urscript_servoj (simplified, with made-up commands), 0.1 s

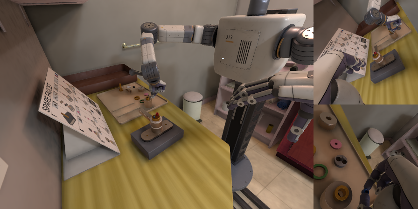R joints 97 34 -114 100 104 -105 -155, 446 -229 908, 5 -6 -100, -75 -66 0, 0, tips 18 35 105, 19 57 108, 7 44 63, -10 41 57, -22 41 51. L joints 57 73 -35 99 128 -79 -50, 479 309 1118, 8 -30 -95, -24 92 -31, 96, tips 15 12 123, 21 -106 124, 4 -106 125, -13 -107 122, -28 -104 102. Torso joints 688. Base. Camera 781 407 1314, -40 -74 -54, -86 51 -6
right: servoj([1.6933, 0.5915, -1.9955, 1.7526, 1.8098, -1.8250, -2.7125])
right: rq_move(254)
right: set_thumb([0.018, 0.035, 0.105])
right: set_index([0.019, 0.057, 0.108])
right: set_middle([0.007, 0.044, 0.063])
right: set_ring([-0.010, 0.041, 0.057])
right: set_little([-0.022, 0.041, 0.051])
left: servoj([0.9974, 1.2821, -0.6185, 1.7209, 2.2281, -1.3731, -0.8802])
left: rq_move(0)
left: set_thumb([0.015, 0.012, 0.123])
left: set_index([0.021, -0.106, 0.124])
left: set_middle([0.004, -0.106, 0.125])
left: set_ring([-0.013, -0.107, 0.122])
left: set_little([-0.028, -0.104, 0.102])
set_torso([0.688])
set_base([0.000, 0.000, 0.0000])

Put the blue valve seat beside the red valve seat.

right: servoj([1.7013, 0.5393, -1.9797, 1.6401, 1.9349, -1.8299, -2.6116])
right: rq_move(255)
right: set_thumb([0.019, 0.041, 0.102])
right: set_index([0.020, 0.050, 0.104])
right: set_middle([0.007, 0.045, 0.062])
right: set_ring([-0.010, 0.043, 0.056])
right: set_little([-0.022, 0.042, 0.050])
left: servoj([0.9934, 1.2832, -0.6192, 1.7235, 2.2274, -1.3686, -0.8826])
set_torso([0.690])
